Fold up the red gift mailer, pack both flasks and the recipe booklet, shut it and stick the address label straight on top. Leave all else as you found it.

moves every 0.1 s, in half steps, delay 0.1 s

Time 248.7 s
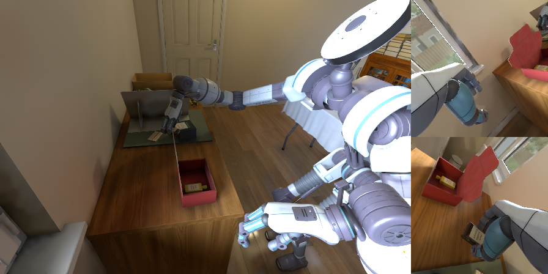C534 R463640476476597506477500403041t522527653i530588654m506588654e560632559 L537617315468595503594532487052t521478653i530406654m506406654e652659296

R626500467500470496500
R621504459498470497500
R599510432498472497500
R573514406501474497500
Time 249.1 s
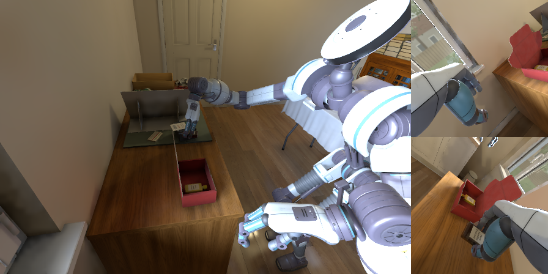C534 R487641468476597501497500400041t521527653i530588654m506588654e568635564 L538616315468595503594532487052t521478653i530406654m506406654e652659296

R546516383501478497500
R528514373501482497500
R520514371499484498500
R516514373499486498500
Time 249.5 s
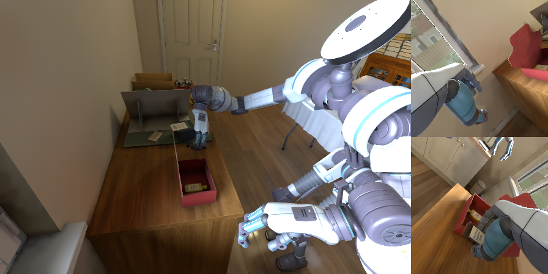C534 R495644443477597498511501401041t521527653i530588654m506588654e559641549 L537617314468595503594532487052t521478653i530406654m506406654e652658296

R504524391497488499500
R490532409498490501500
R487528446498494501500
hold
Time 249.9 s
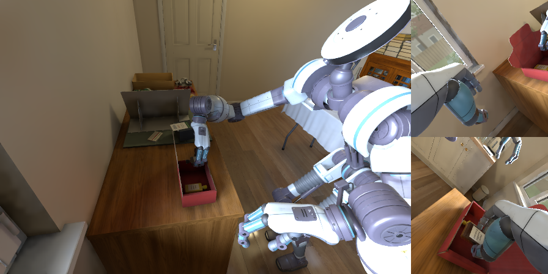C534 R494650424478597497518501402041t521527653i530588654m506588654e552644535 L537617314468595503594532487052t521478653i530406654m506406654e652658296

hold
R502498503
hold
hold
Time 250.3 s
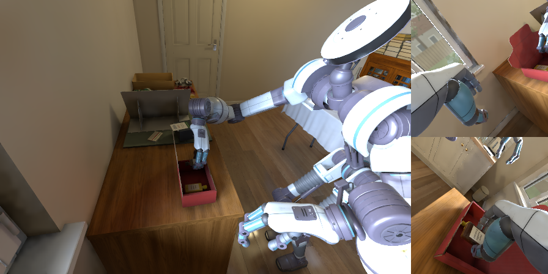C534 R494650424478597496518500402041t521527653i530588654m506588654e552645535 L538617315468595503594532487052t521478653i530406654m506406654e652658296

hold
R498500501
hold
R500500500
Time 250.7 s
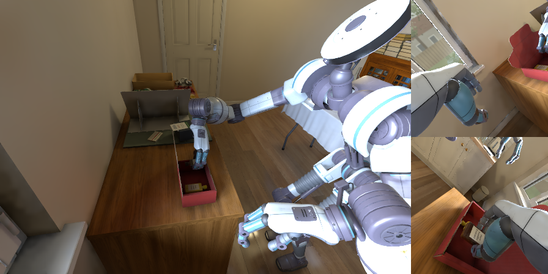C534 R494650424478597496518500402041t521527653i530588654m506588654e552645535 L537617315468595503594532487052t521478653i530406654m506406654e652659296

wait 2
R496530498
R493560497
R493578497
R493570497
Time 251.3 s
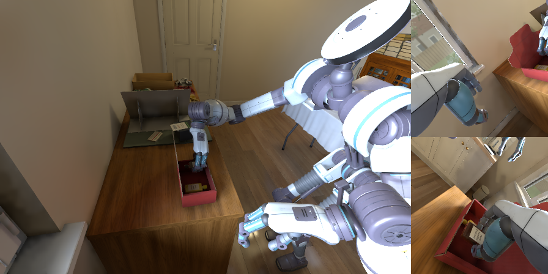C534 R493658423478597496518500402041t521527653i530588654m506588654e555648535 L537617314468595503594532487052t521478653i530406654m506406654e652659296

R496562498
R499548498500498500500
R500540500
R500532500t501512498i500493499m500495499
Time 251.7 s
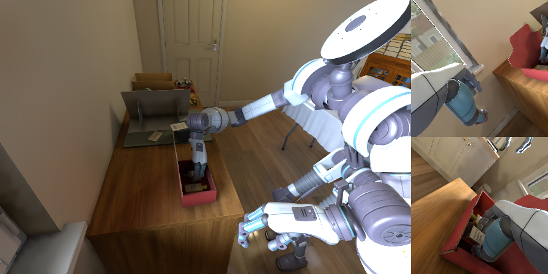C534 R492670423478598496519500402041t521527653i530588654m506588654e559652535 L537617314468595503594532487052t521478653i530406654m506406654e652658296

R500520500t500504500i500497500m500498500
Rt500499500i500501500m500501500
hold
Ri500501500m500502500
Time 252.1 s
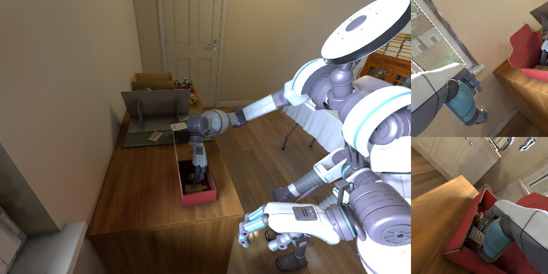C534 R492673423478597496519500402043t521525653i530588654m506588654e559653535 L538617314468595503594532487052t521478653i530406654m506406654e652659296

R499508503t500500499i500501500m500502500
Rt500498500i500503500m500505500
Rt500496500i500504500m500507501
Rt500495500m501507501
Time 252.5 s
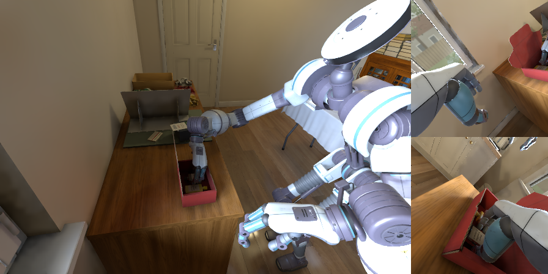C534 R493673423478597496519501402046t521524653i530591654m506591654e559653535 L538617314468595503594532487052t521478653i530406654m506406654e652659296

Rt501495500i500501500
hold
Rm500503500
hold
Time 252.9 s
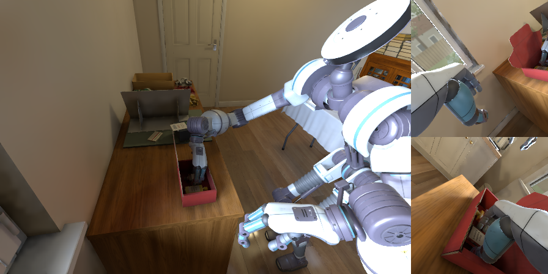C534 R492673423478597496519501402052t521521653i530593654m507595654e559653535 L538617314468595503594532487052t521478653i530406654m506406654e652659296

hold
hold
Rm500501501
R498502504m500500501
R498488504
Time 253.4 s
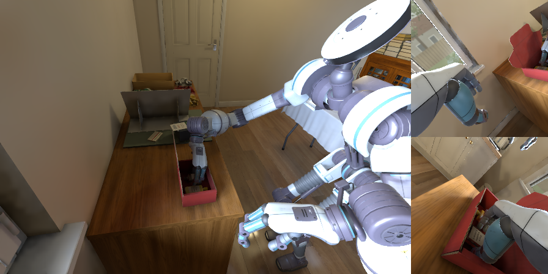C534 R492673423478597496519500402053t521520653i530593654m507596655e559653535 L538617314468595503594532487052t521478653i530406654m506406654e652659296

R499470503
R501454502m500499500
R503448501
R508438502t500501500
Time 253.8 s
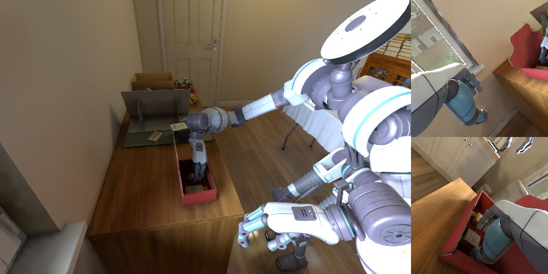C534 R492665423478597496519500402055t522519653i530593654m507595655e557650535 L537617315468595503594532487052t521478653i530406654m506406654e652658296

R517426504i500501500
R522416505t500502500i500502500
R525418505
R518446503m499500499
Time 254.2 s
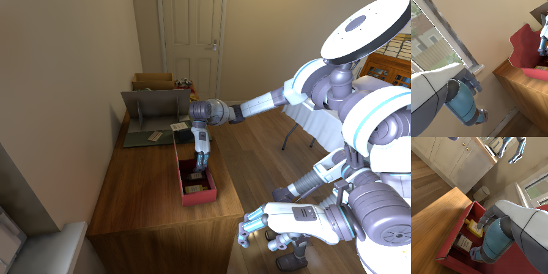C534 R497649424478597496519500402054t522520653i530594654m507595655e553645536 L537617315468595503594532487052t521478653i530406654m506406654e652659296

hold
hold
hold
Ri500501500
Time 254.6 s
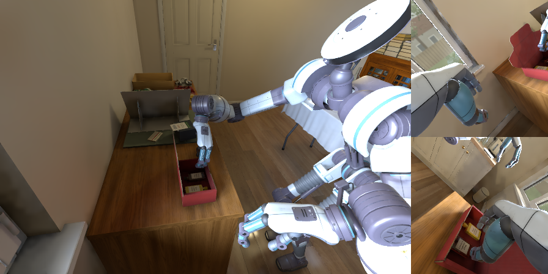C534 R497647424478597496519500402054t522521653i530595654m506595654e552644536 L537617314468595503594532487052t521478653i530406654m506406654e652659296

Rt499496501i499506502m500495498
Rt499486502i496517502m501476485
Rt500476501i494523501m502466466
Rt501475499i493527497m502467450
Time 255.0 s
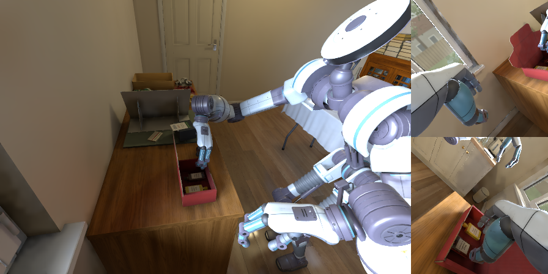C534 R498647424478597496519500402064t521507655i526611657m506571638e552644536 L537617314468595503594532487052t521478653i530406654m506406654e652658296

Rt500479497m502483457
Rm501494478
Rm500498492
Rm500500496
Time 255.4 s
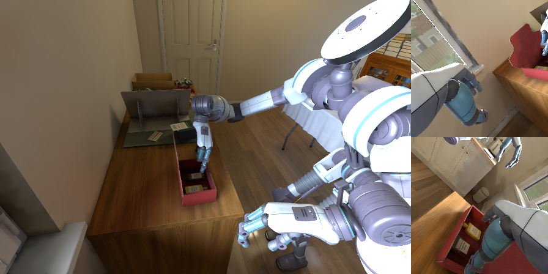C534 R498647424478597496519500402084t521487652i522628653m508554597e552644536 L537617315468595503594532487052t521478653i530406654m506406654e652658296

hold
R498498508500502500500t501501500i500498500
R492494550500514500500t501504501i500495501
R486488597500526500500t500508501i499492501
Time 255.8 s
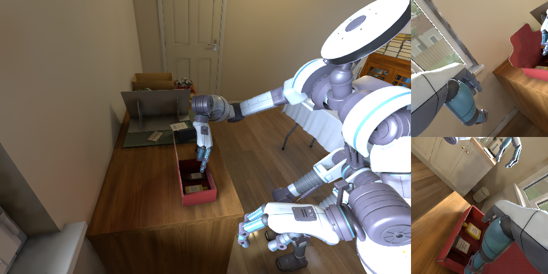C534 R497646427478597497515500401080t521488652i522622655m508555593e553643538 L537617314468595503594532487052t521478653i530406654m506406654e652659296

R484486627500532500500t500510501i500493500
R483486629500532500500t500511500i500494498
R481486626500532500500t500510500i500496498
R476486622500534500500t500510500i500495499
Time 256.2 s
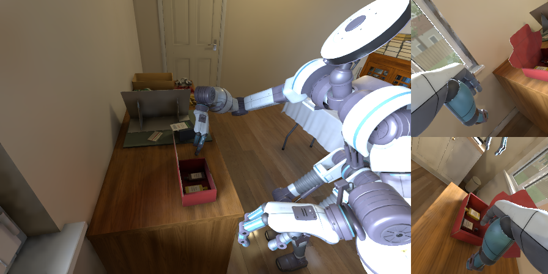C534 R493643454478597501493500400061t522501653i522612655m508555593e565639558 L537616315468595503594532487052t521478653i530406654m506406654e652659296

R466484614500540500500t500510500i500495500
R454486606502548499500t500505500i500495500
R440488584503552501500t500504500i500495500
R432490560503552501500i500498500m500500499
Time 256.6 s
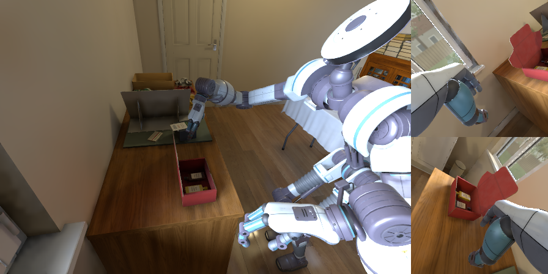C534 R484640475480598508462500408050t522510653i522606655m508554593e572634569 L538616315468595503594532487052t521478653i530406654m506406654e652659296

R428494546501554502500t500508500i500492500m500500497
R425498543501554502500t500501500i500498499m501500500
R426504545501554502500t500504500i500495500m501500500
R426504545501554502500t500498500i500503500m500500501
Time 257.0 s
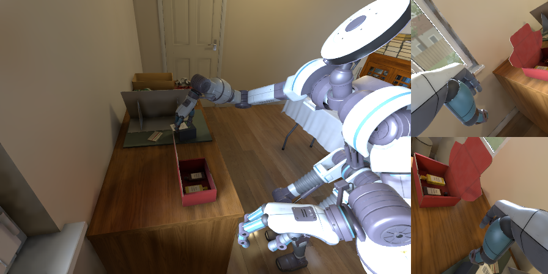C534 R469640485485598515430500428044t522514653i522602654m509554592e569634566 L537617314468595503594532487052t521478653i530406654m506406654e652658296

R426508545503554501500i500502500
R425510543503552501500
R425510543504552502500
R425512543502554503500
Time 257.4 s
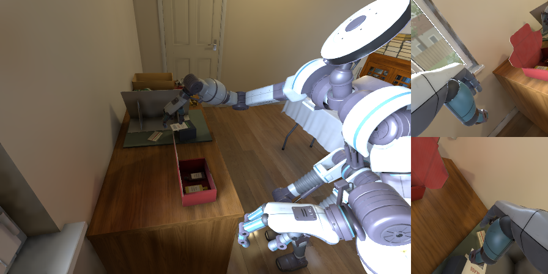C534 R454641495492598520409501459046t522513653i522603654m508555592e563634560 L537617314468595503594532487052t521478653i530406654m506406654e652658296

R425514546502554503500
R426518545503554501500
R425520543504554502500
R424524544504554502500
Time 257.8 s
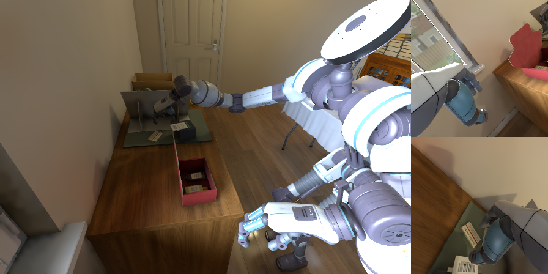C534 R440645505500598521400501496046t522512653i522603654m508555592e555635551 L537617315468595503594532487052t521478653i530406654m506406654e652658296

R424528544504552502500
R429528541504548502500
R456520524504532502500
R483508506
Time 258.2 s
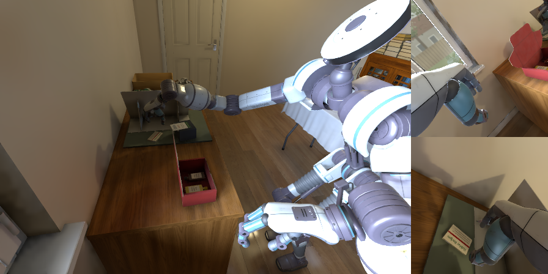C534 R427650513507598521404501528046t522512653i522604654m508555592e547633540 L537617314468595503594532487052t521478653i530406654m506406654e652658296

R499500498
hold
hold
R499502498500500500500
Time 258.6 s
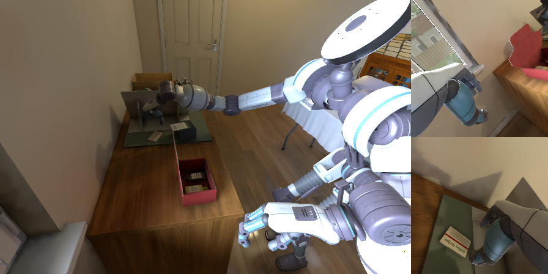C534 R427650513506597522404500529046t522512653i522604654m508555592e547633540 L538617315468595503594532487052t521478653i530406654m506406654e652658296

hold
R499502498
R499500498
hold
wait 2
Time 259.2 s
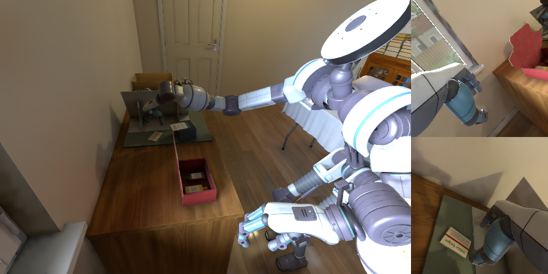C534 R426650513506597522404500529046t522512653i522604654m508555592e547633540 L537617314468595503594532487052t521478653i530406654m506406654e652659296

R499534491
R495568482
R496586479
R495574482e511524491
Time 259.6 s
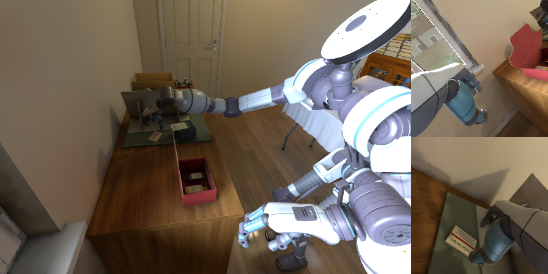C534 R426661510507597522404500529046t522512653i522604654m508555592e548637537 L537617315468595503594532487052t521478653i530406654m506406654e652659296

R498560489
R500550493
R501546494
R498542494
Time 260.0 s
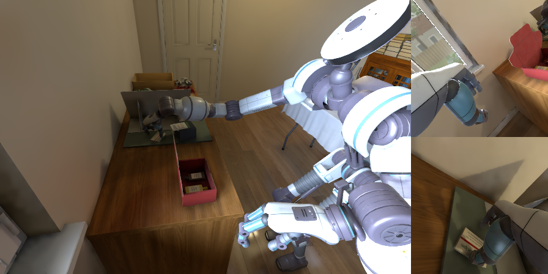C534 R425670508507597522404500529047t520512653i522604654m508555592e549640536 L538616314468595503594532487052t521478653i530406654m506406654e652658296

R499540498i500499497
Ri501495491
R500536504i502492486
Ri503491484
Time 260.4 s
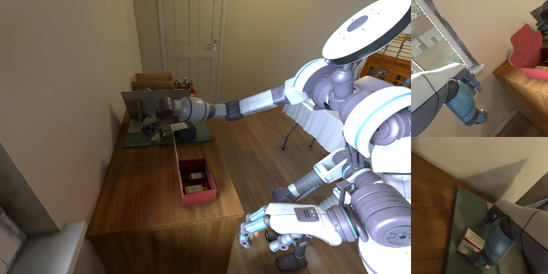C534 R425671507508597521404502529043t516512652i523597645m508555592e548640534 L538617314468595503594532487052t521478653i530406654m506406654e652659296

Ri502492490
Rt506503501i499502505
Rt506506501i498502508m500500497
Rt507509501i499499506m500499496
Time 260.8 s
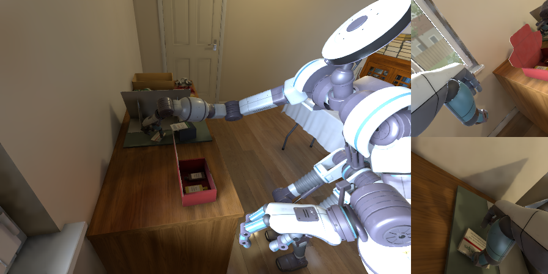C534 R425671507509597521404503529041t515513652i523595643m508555592e548640534 L538617314468595503594532487052t521478653i530406654m506406654e652659296

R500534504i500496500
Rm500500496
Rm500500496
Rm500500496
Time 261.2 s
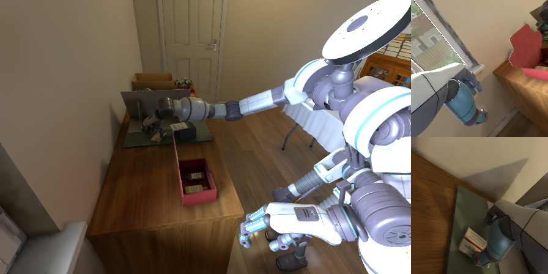C534 R426671507509597521404503529038t515514652i523591643m508554586e548640534 L538616314468595503594532487052t521478653i530406654m506406654e652659296

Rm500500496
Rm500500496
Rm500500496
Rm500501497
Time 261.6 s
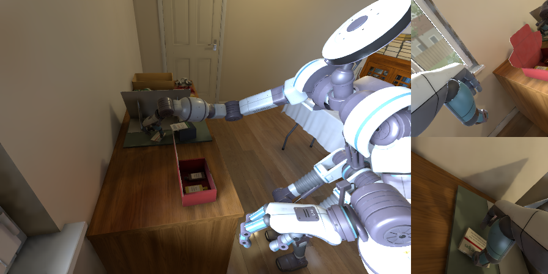C534 R426671507509597521404503529038t515514652i523591643m508554581e548640534 L538616314468595503594532487052t521478653i530406654m506406654e652659296

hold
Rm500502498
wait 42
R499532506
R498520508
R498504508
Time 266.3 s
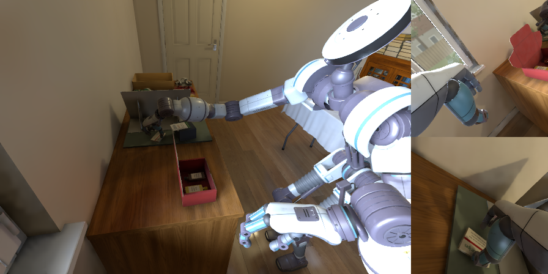C534 R426671507509597521404503529039t516514652i523591643m508556578e548640534 L538616314468595503594532487052t521478653i530406654m506406654e652659296

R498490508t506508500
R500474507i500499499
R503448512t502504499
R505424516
